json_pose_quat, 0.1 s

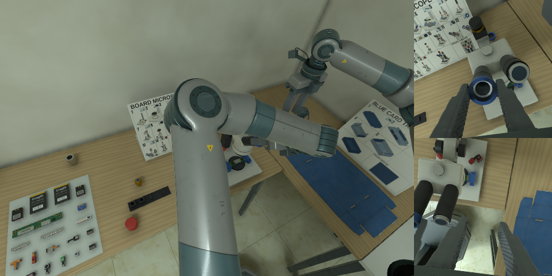R 633 -226 402, 0 0 -100, 19 -98 0, 50. L 573 -89 339, 65 11 -76, -2 -99 -17, 43. Base. Camera 191 273 909, 59 -24 -77, -28 -96 8
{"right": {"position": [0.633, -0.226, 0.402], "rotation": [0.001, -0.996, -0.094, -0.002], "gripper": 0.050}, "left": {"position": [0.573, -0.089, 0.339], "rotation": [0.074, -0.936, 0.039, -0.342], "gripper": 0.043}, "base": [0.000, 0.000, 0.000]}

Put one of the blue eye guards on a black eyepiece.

{"right": {"position": [0.637, -0.226, 0.400], "rotation": [0.000, -0.996, -0.094, 0.000]}, "left": {"position": [0.583, -0.087, 0.328], "rotation": [0.074, -0.937, 0.039, -0.339], "gripper": 0.033}}
